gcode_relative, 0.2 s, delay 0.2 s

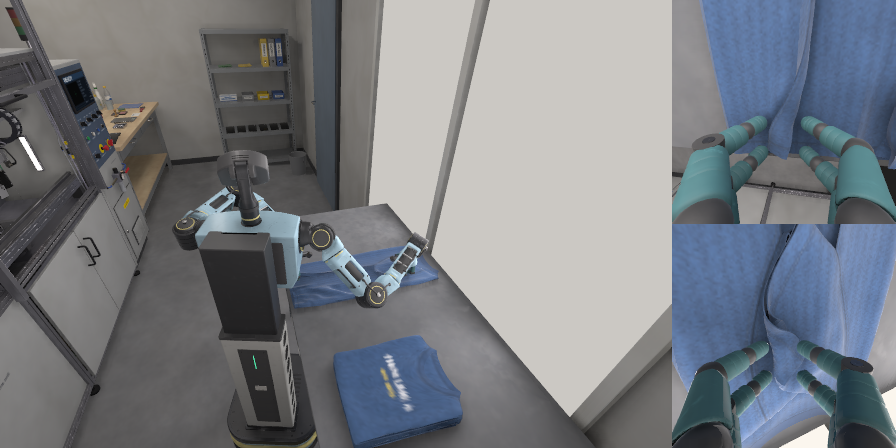R 276 -591 851, 36 11 -93, 89 27 37, 28, tips 18 -23 130, 19 21 130, -19 22 130, -19 -21 130. L 220 -88 843, 13 4 -99, -95 -29 -14, 34, tips 19 25 131, 19 -25 131, -19 -25 131, -19 25 131. Base. Camera -801 -311 1810, 83 2 -56, 3 -100 1

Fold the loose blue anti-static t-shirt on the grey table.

T1 G91 G1 X-8.5 Y-2.1 Z9.5 A-0.7 B2.1 C0.2 S34.3
T1 M100 (thumb) 0.0 -5.7 1.7
T1 M100 (index) 0.0 9.0 2.9
T1 M100 (middle) 0.0 9.1 2.9
T1 M100 (ring) 0.0 -9.5 2.9
T2 G91 G1 X-1.8 Y-0.3 Z7.2 A-0.8 B1.5 C0.0 S33.6
